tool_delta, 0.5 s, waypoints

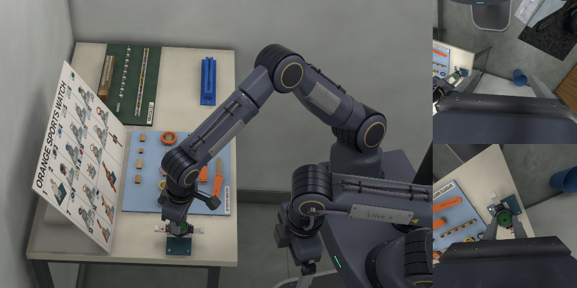R -14 1305 879, 0 100 0, -37 0 -93, 32. L 212 1063 640, 0 100 0, 25 0 -97, 110. Base. Camera 1384, 5 75 66, 100 -6 0

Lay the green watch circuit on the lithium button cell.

R500500502500500500505 L500500500500500500500 B500500500
